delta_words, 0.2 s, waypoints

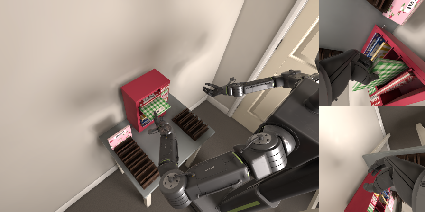R 344 844 813, -91 -14 39, -10 99 11, 29, tips 13 18 105, 20 61 106, 5 60 105, -8 33 55, -18 32 50. L 5 823 567, -33 -11 94, -6 -99 -14, 6, tips 12 -27 104, 20 -45 105, 6 -47 105, -8 -34 50, -17 -32 45. Base. Camera 1076, 3 80 60, 100 -4 0

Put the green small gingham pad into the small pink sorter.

R right 0t500500499i500500500m500500500l500500500 L left 25 down 5 away 30 ccw 1 close 6t505469484i496517492m499514493r500500500l501500500
